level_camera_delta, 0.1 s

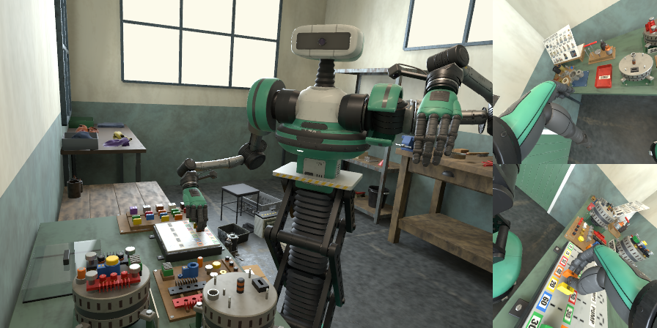R -136 495 1125, 4 99 -11, 44 -12 -89, 7, tips 16 36 124, 23 59 125, 6 58 125, -10 43 56, -22 42 51. L 371 115 690, 0 100 0, 49 0 87, 96, tips 15 12 123, 21 -106 124, 4 -106 125, -13 -107 122, -28 -104 102. Base. Camera 554, 1 22 97, 100 -6 0

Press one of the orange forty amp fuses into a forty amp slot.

R500500500500500500508t500495500i500505500m500504500r500498502l500499501 L500500500 B500500500
